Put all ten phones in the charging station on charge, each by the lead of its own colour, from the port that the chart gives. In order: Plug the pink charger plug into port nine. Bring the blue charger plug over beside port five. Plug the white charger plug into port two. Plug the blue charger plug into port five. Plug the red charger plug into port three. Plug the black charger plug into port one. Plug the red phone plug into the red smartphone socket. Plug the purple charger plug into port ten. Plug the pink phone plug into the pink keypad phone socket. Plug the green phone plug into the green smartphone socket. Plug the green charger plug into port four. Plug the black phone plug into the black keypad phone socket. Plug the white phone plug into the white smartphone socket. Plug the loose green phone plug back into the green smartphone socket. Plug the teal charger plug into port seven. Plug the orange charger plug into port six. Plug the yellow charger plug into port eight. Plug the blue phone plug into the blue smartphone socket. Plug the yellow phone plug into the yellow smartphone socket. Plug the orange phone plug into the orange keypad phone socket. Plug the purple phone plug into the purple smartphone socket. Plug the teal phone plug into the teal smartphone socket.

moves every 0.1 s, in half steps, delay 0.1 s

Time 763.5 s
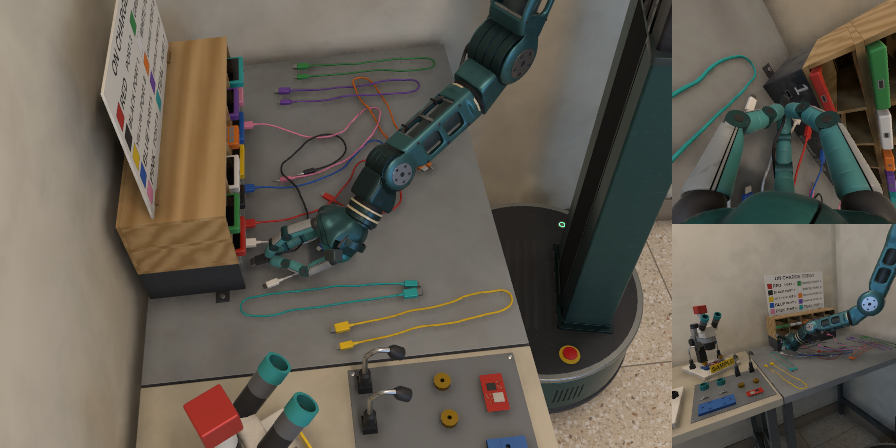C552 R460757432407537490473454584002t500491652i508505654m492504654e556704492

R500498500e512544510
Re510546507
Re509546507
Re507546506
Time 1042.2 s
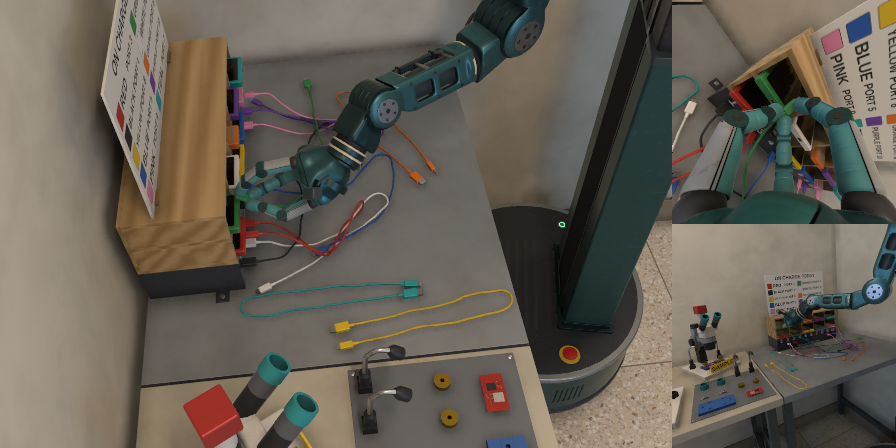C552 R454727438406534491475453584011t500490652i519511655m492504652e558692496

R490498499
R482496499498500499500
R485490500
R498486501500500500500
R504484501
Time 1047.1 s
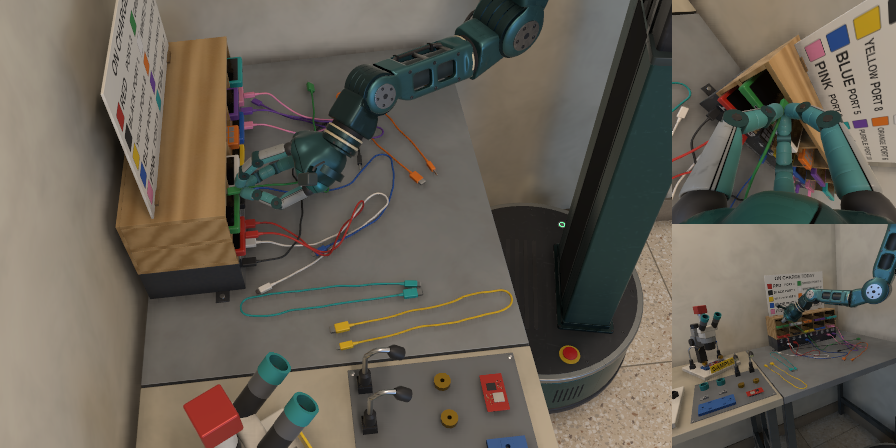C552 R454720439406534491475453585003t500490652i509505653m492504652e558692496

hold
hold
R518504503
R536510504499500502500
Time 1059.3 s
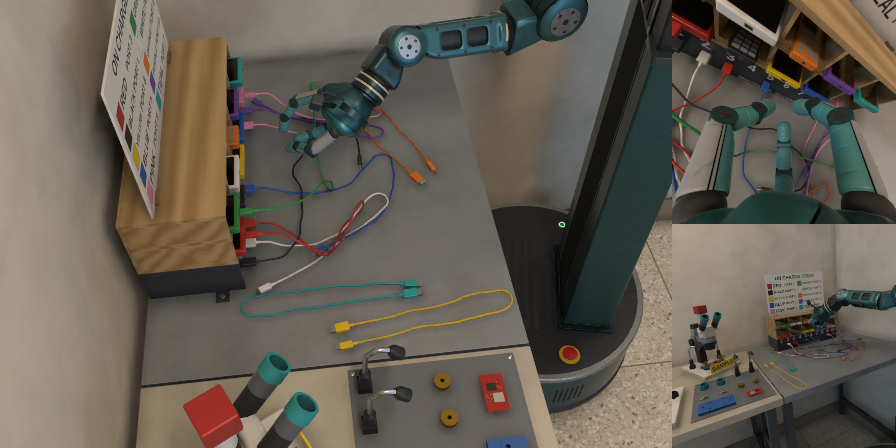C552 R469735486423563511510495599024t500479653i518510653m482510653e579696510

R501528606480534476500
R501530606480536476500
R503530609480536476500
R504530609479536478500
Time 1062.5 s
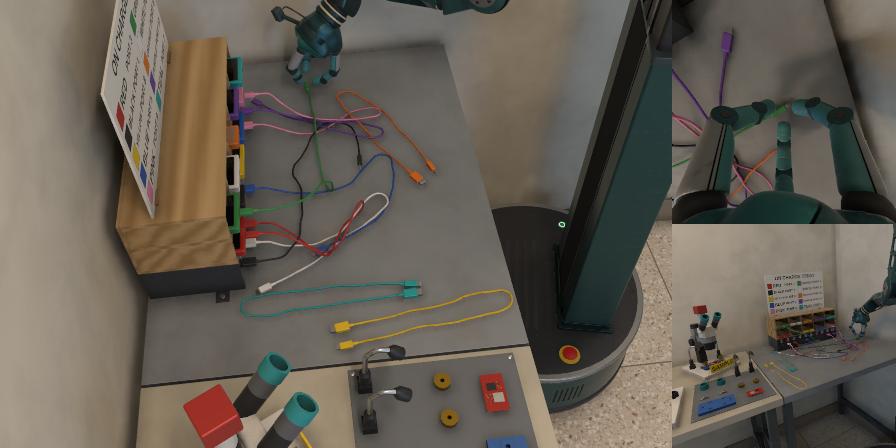C552 R470758550470595511573516566024t500479653i518510653m482510653e556691523

R500484500
hold
hold
hold
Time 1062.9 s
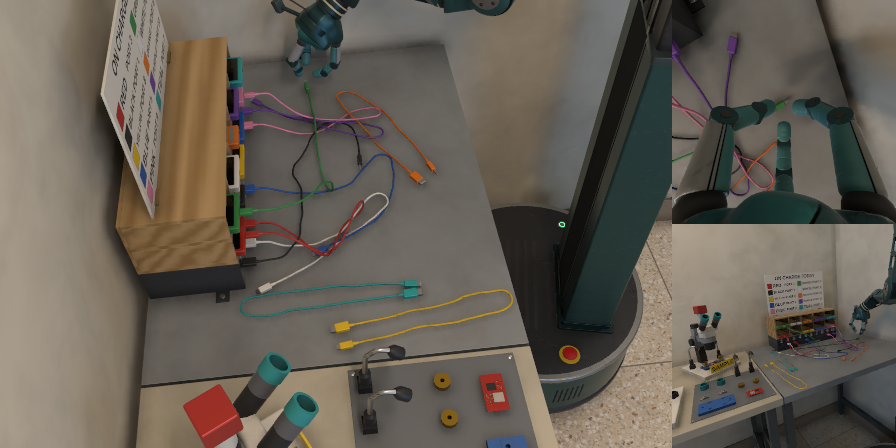C552 R470755550470595511573516566024t500479653i518510653m482510653e556692523

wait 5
R497498487500502484500t500505500i495497500m505497500
R495496474502502469500
R494494469504502464500t500501499i498499499m501499499
R496494472504504464500t500505498i493496497m507496497
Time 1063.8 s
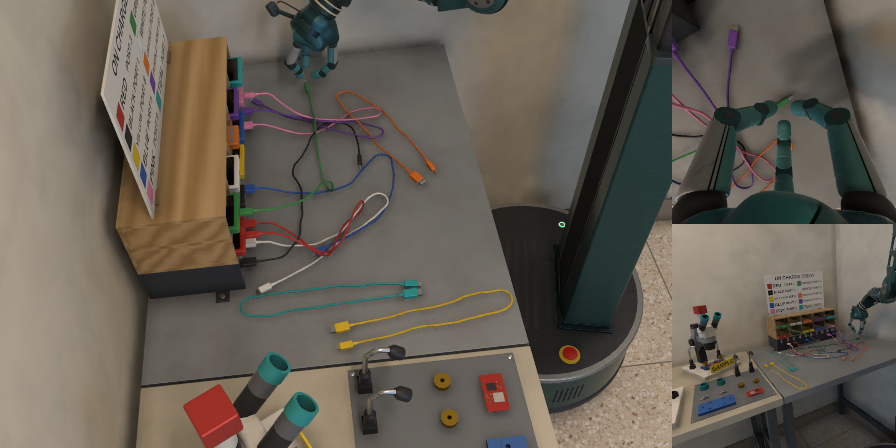C552 R470755546487598512575501566015t500483652i514508653m486508652e550690523

R497494482502504478500t500502500i499499500m501499500
Rt500504499i495497498m505497498
R502500501501500498500t500508496i489494494m510494494
Rt500499501i502501501m498501501
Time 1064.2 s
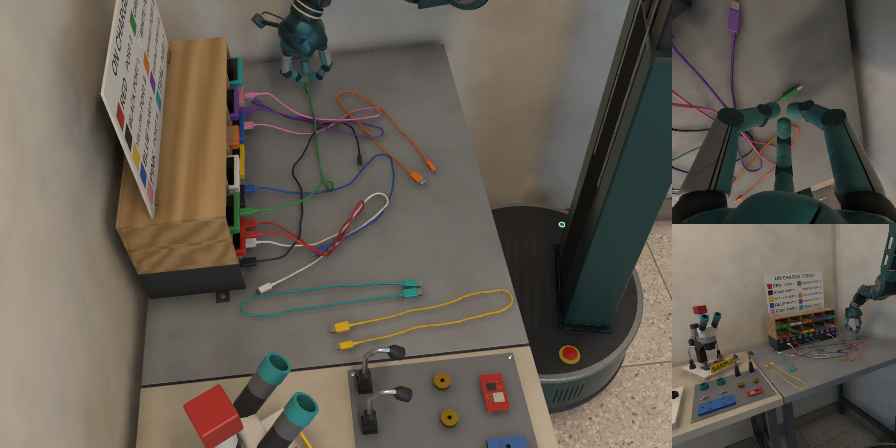C552 R469754544498599514576493564007t500487651i510506651m490506651e545688523

R500500500
Rt500494502i508504502m494504503
Rt500497501i505503500
Ri505503499
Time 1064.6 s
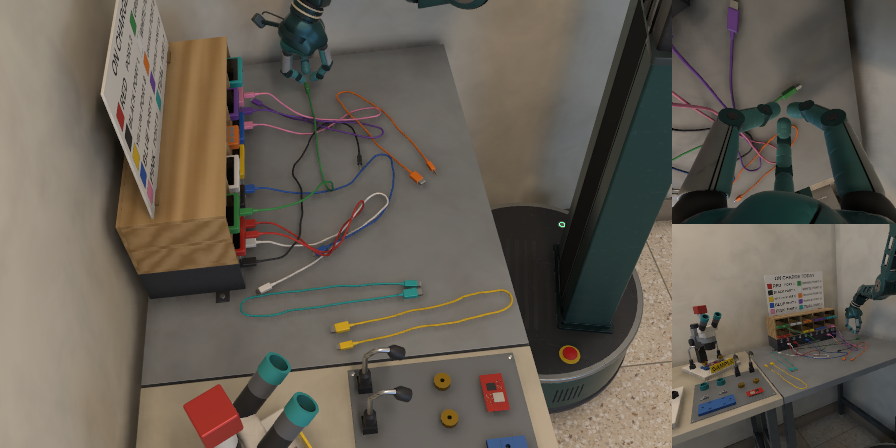C552 R469754544498599514576492564014t500484652i514508652m487507652e545688523

Ri505503499
Ri506503500
Ri507504501
Ri508505501
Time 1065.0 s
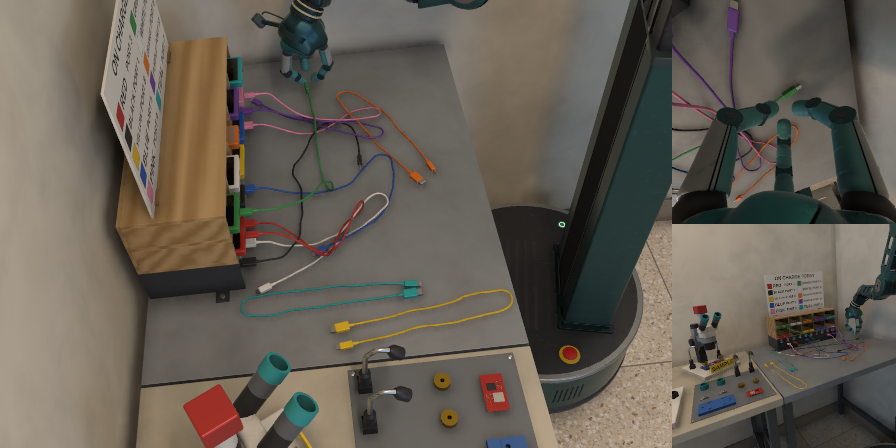C552 R470754544498599514576493564019t500484653i519511651m487508652e545688523

Ri507504501
hold
hold
R502518507490492507500
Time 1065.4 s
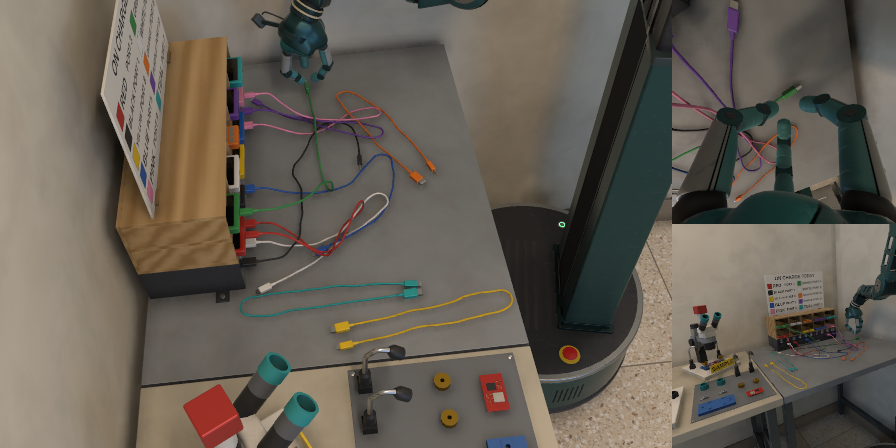C552 R470754544498599514576493564025t500484653i526515652m487508652e545688523

R505536512480488511500
R504540509485492510500
R501532504
R500524500
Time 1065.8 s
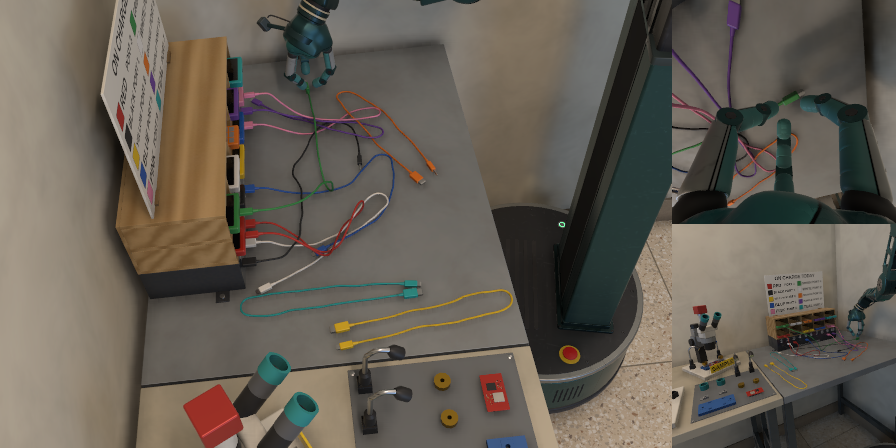C552 R470761545491600504573503569025t500484653i527515652m486508652e545687527

R498516499
R496510499
R494508498
R493508496
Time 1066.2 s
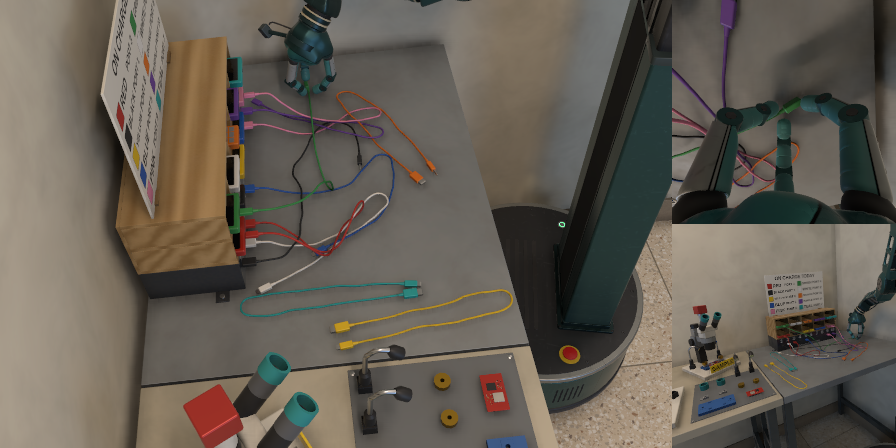C552 R469764546491599505573503569026t500484653i528516652m486508652e543686527

R493510496i499499501
R493512494i498499502
R493514494
R494516492i498499501
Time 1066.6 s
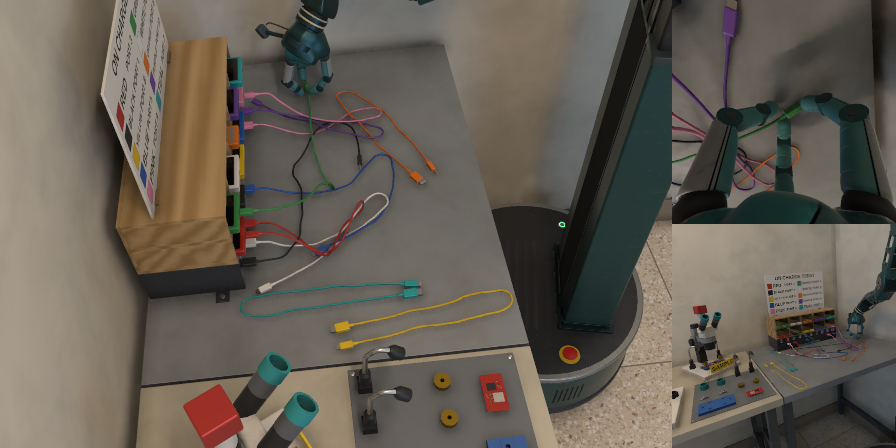C552 R468765545491599505573503569026t500484653i528516653m486508652e541685528

R493510496
R496504499
R500504500m499501501
R498504499m497501502
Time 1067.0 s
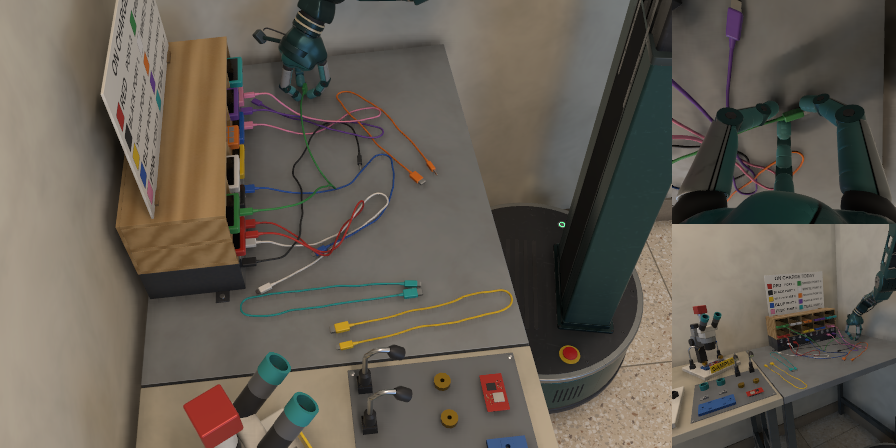C552 R467766545491600504573503569024t500484653i526515653m487507652e539684528

R498504499t500501499
Rm496502503
hold
hold
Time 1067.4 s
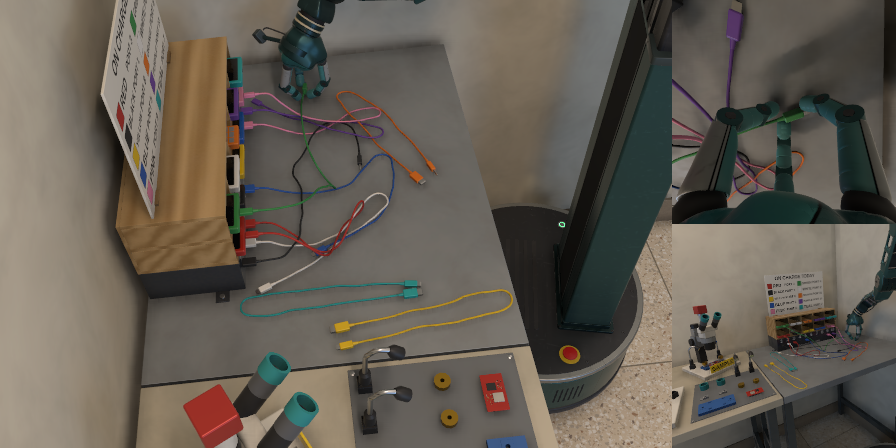C552 R466766545491600504573504569024t500485652i526515653m487508652e539684528

Rt500499501
Rm496503503
Rm495503502
hold
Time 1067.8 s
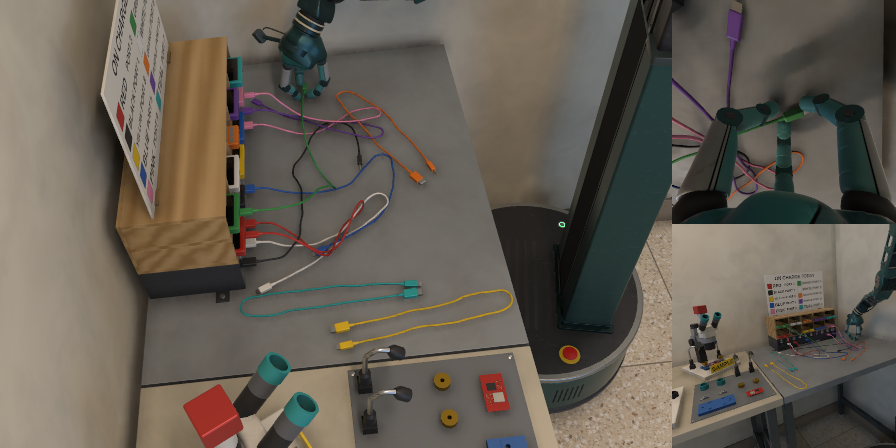C552 R466766545491600504573504569024t500484653i526515653m487508653e539684528

hold
R502498499m495503502
R502490499502500501500
R501482496516500502500m496502502
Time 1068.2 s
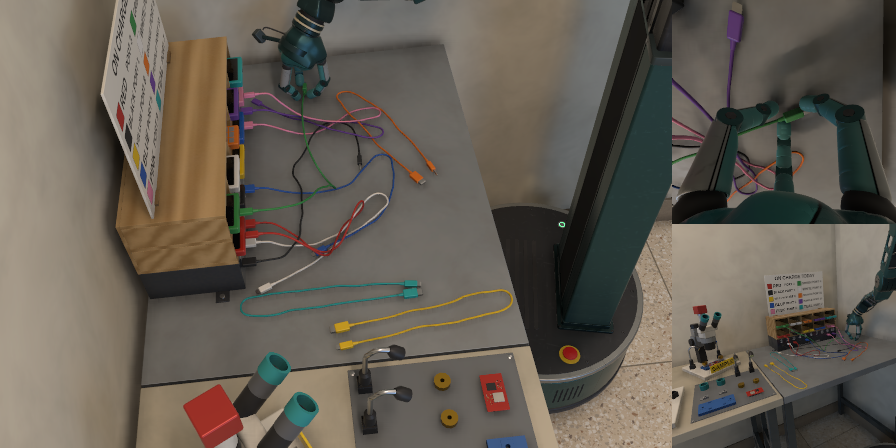C552 R467766544491600504572503569027t500484653i526515653m484509653e540685528

R501478496527502506500m501499500
R501484496521502506500m504498499
R501494498m504498498
hold
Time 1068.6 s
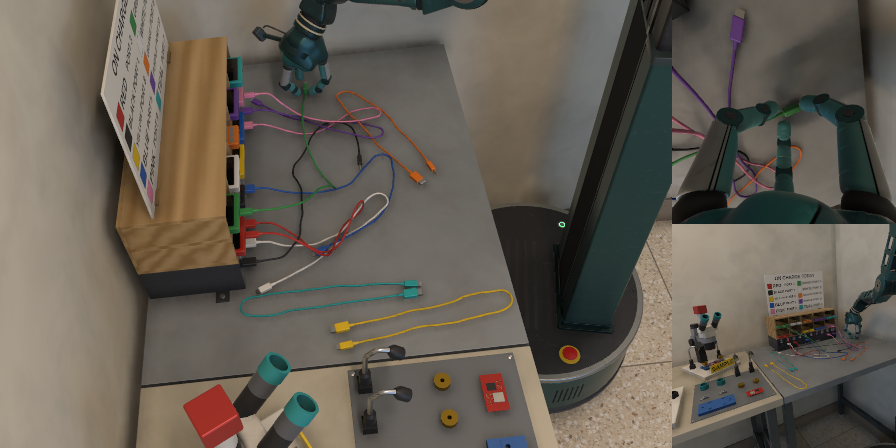C552 R467762544488598518573497568026t500484653i526515653m484509654e546688523

hold
hold
hold
hold
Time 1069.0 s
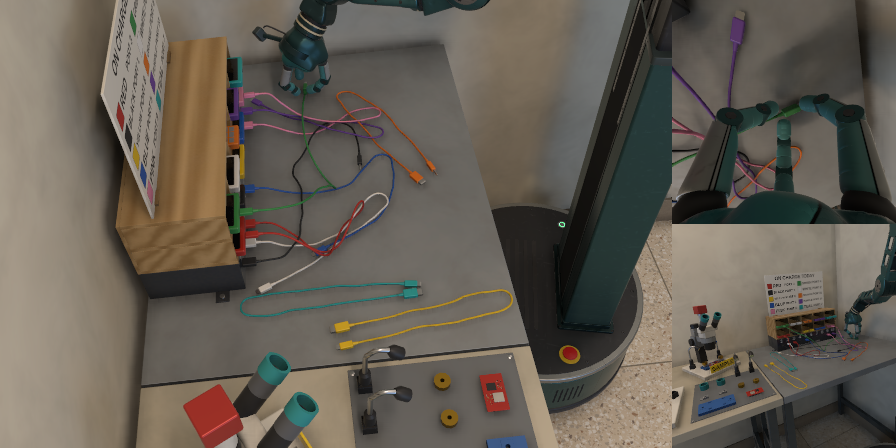C552 R466762544488598518573497568025t500484653i526515653m486508652e546688523

hold
hold
hold
hold
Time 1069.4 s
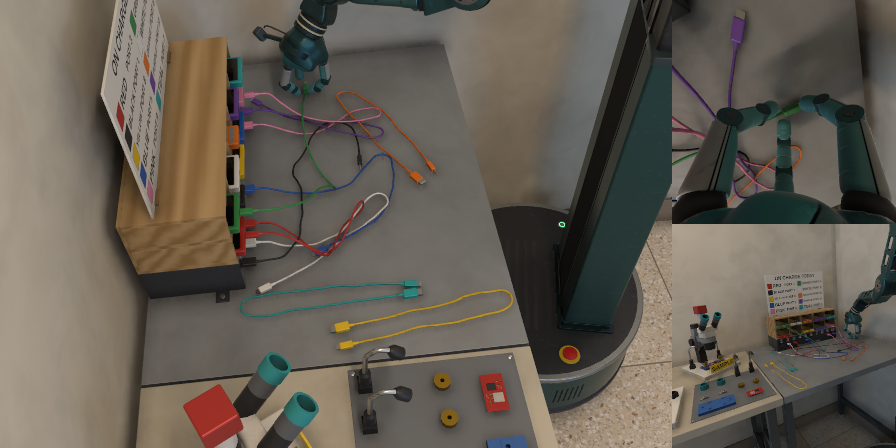C552 R467762544488598518573497568025t500484653i526515653m486508652e546688523

R508486508497508495500
R516474517494516490500
R521468522493518488500
R519472520495518488500
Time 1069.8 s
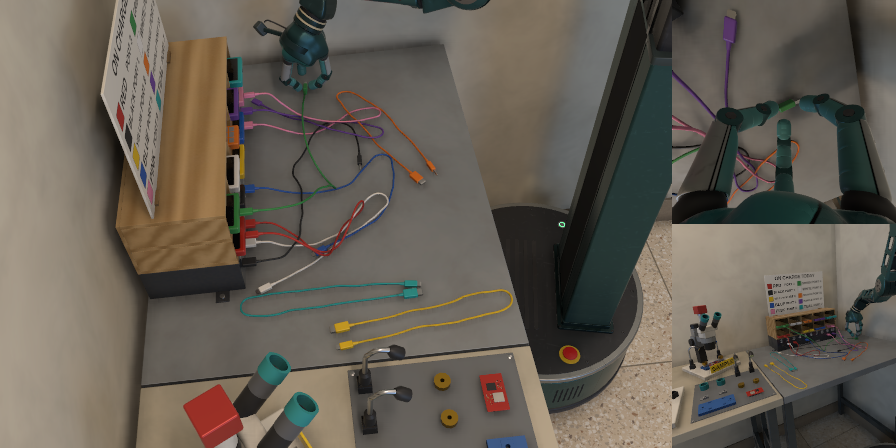C552 R469759546494599516578495563025t500484653i526515653m486508652e546688524

R511482513
R505494504499504498500
hold
hold
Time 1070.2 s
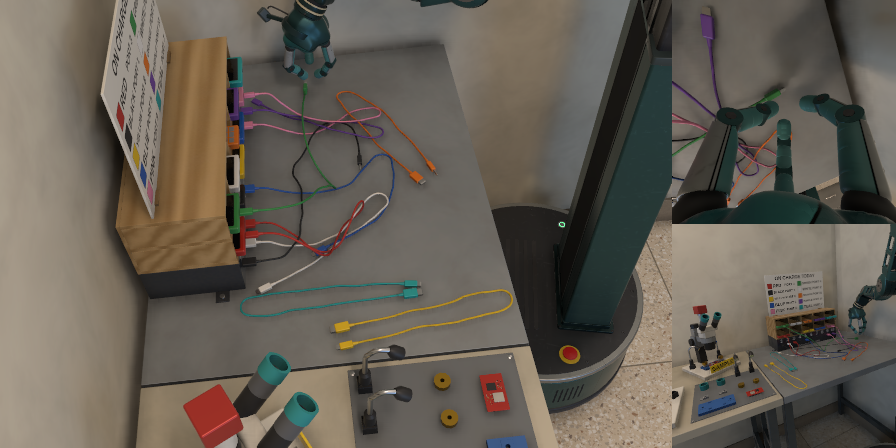C552 R471756549499599514581493558025t500484653i526515653m486508652e546688524

Rt500495500m495503500
hold
Rm496502500
hold
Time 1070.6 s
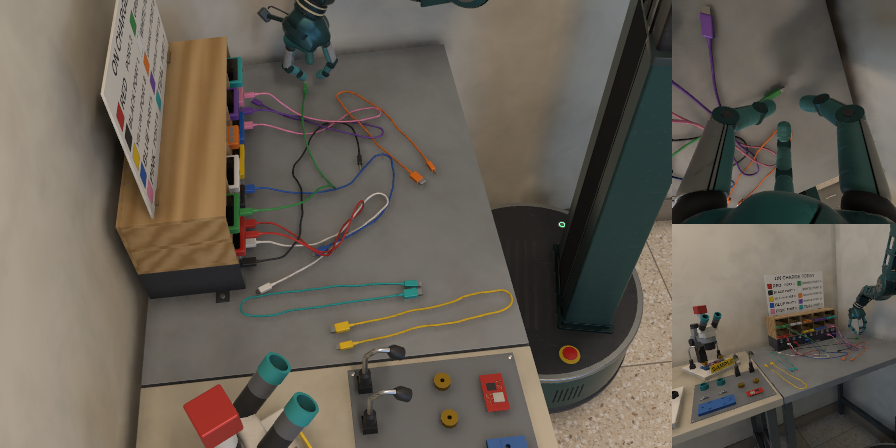C552 R471756549499599514581493558032t500479653i526515653m481511652e546688524

hold
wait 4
R491510502
R485520502
R481524501500502500500
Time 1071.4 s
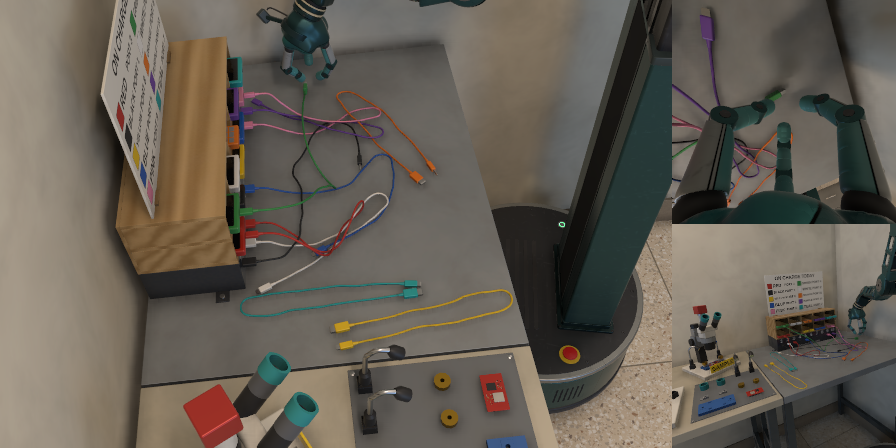C552 R470758549499599514581493558032t500479653i526515653m481511652e544687525

R483522501
R489518501
R498516501
R500516500
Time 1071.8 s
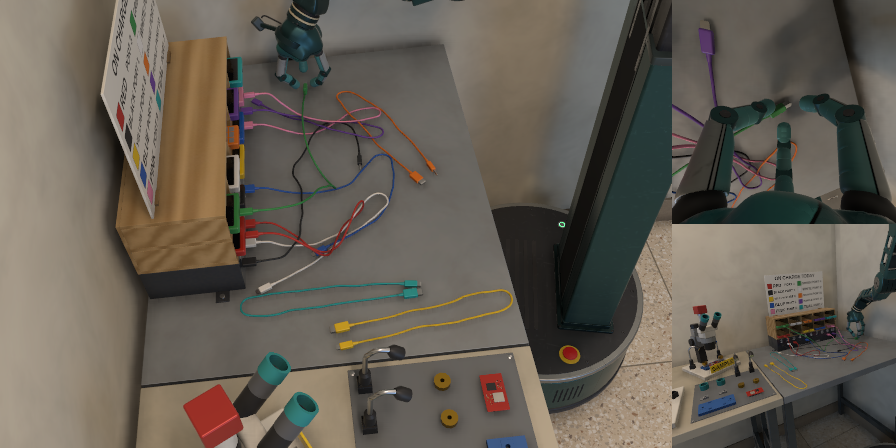C552 R467762549499599514582493557032t500479653i526515653m481511652e541685526

R500516500
R500516500
R500514500
R502508501
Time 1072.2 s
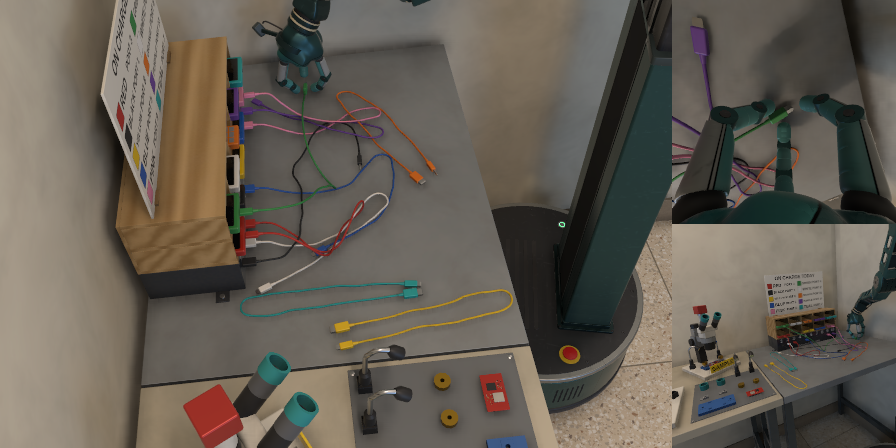C552 R467765549499599514582493557032t500479653i526515653m481511652e539684527

R500502500
hold
R500500500
Rt500506501m504498501
hold
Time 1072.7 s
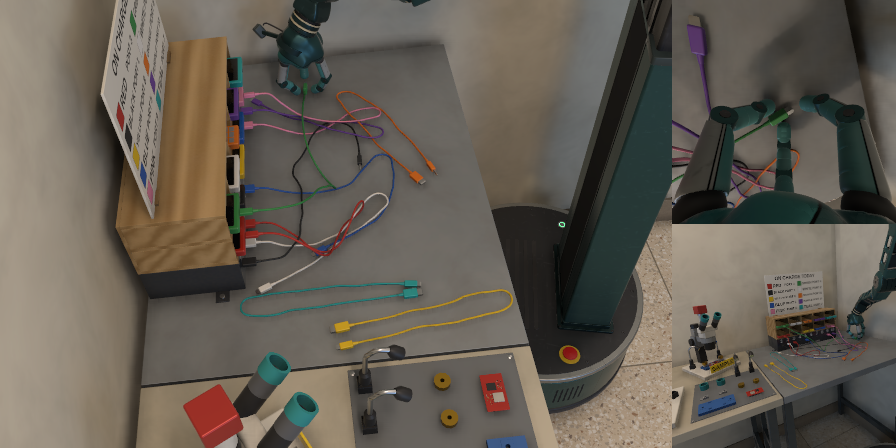C552 R467766549499599514582493557029t500482654i526515653m483510653e539684527

hold
Rt500507499m504498500
Rt500508498m504498500
Rt500507498m504497500
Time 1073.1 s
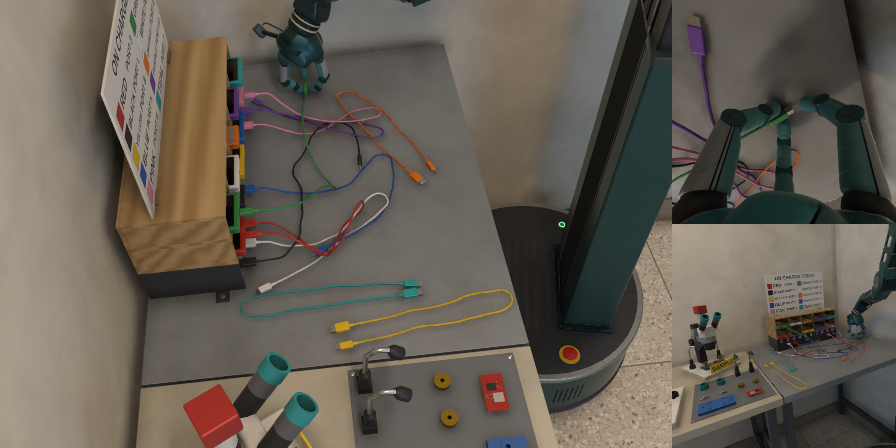C552 R467766549499599514582493557021t500489653i526515653m486508654e539684527

Rt500501499m504498500
Rt500498499m505497499
Rt500496499m506497498
Rt500496499m507496497
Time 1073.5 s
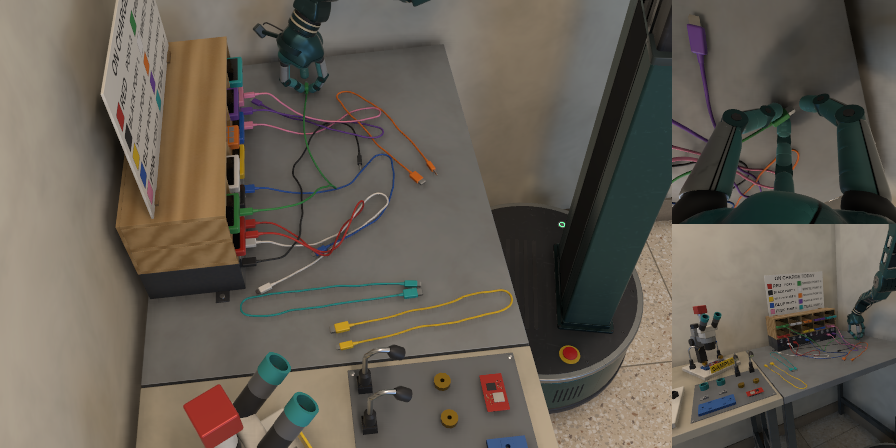C552 R467766549499599514582493557020t500487652i526515653m489506654e539684527

Rm508495496
Rt500501500m507496496
Rt500505500
Rt500506500m503498498
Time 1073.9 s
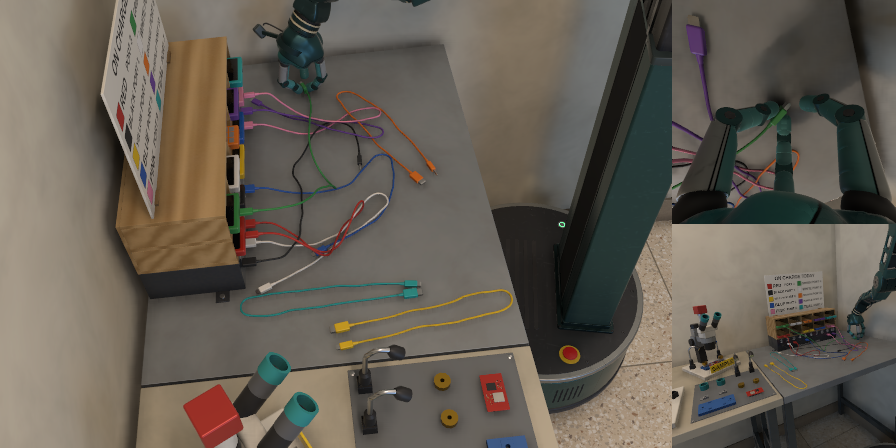C552 R467766549499599514582493557019t500484653i526515653m493504652e539684527

R499494498500502500500t500506500m501499498
R500484494500504500500t500507499m501500499
R501480475500510500500
R501482452500518500500
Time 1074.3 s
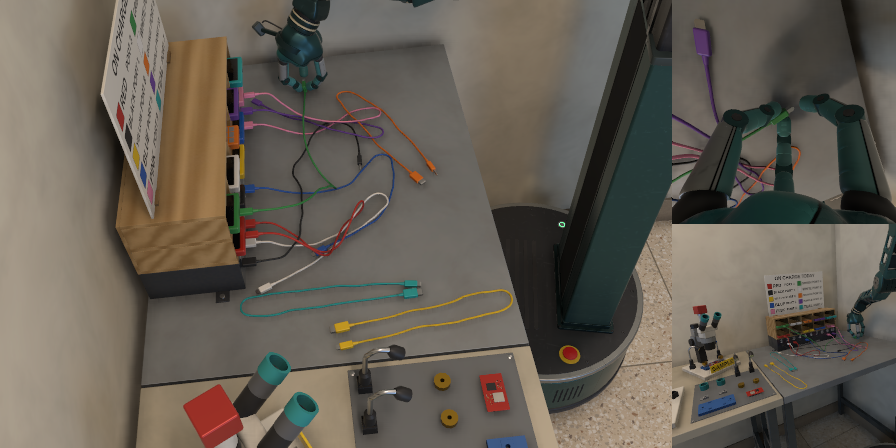C552 R467763547499599514584493554019t500488654i526515653m490506653e541686525

R500490442500520500500
R500496442500516500500
R501500446500512500500
R503500447500512500500
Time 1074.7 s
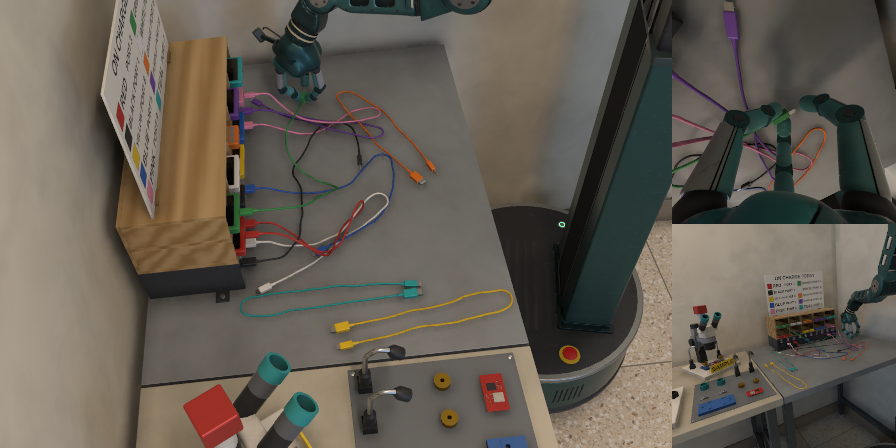C552 R467762535501599514590493543019t500488654i526515653m489506653e545688519

R502500449
R504500449500504500500
R503500451
R503502451
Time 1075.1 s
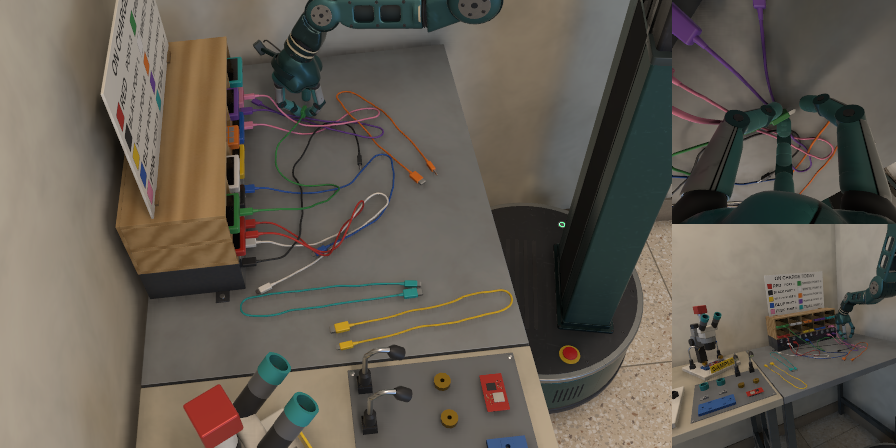C552 R468762523502599514592493539019t500488654i526515653m489506653e547690514

R503502451
R503500451
R502500449
R504500449
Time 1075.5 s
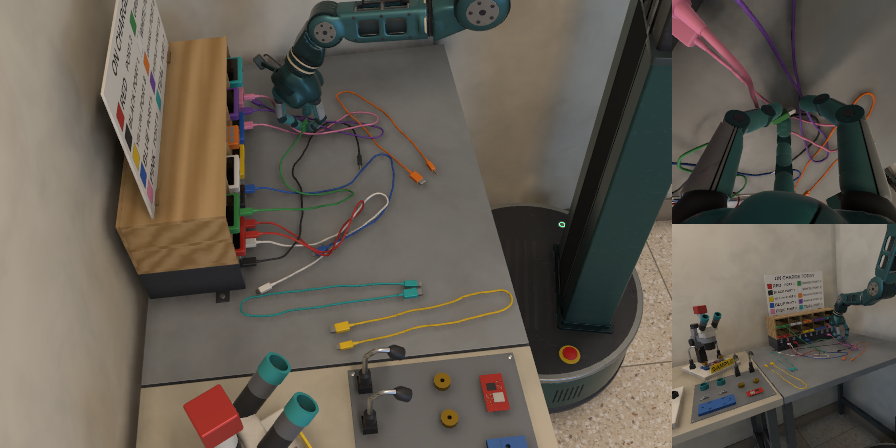C552 R469762514501599514592493539019t500488654i526515653m489506653e549690511

R503500451
R503502451
R502502463
hold
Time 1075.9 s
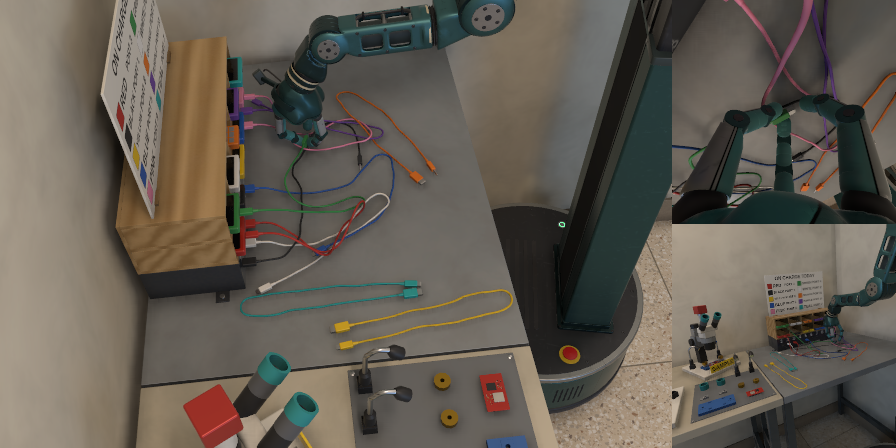C552 R469762504502599514592493539019t500488654i526515653m489506653e549690508

R501500498
hold
hold
hold
hold
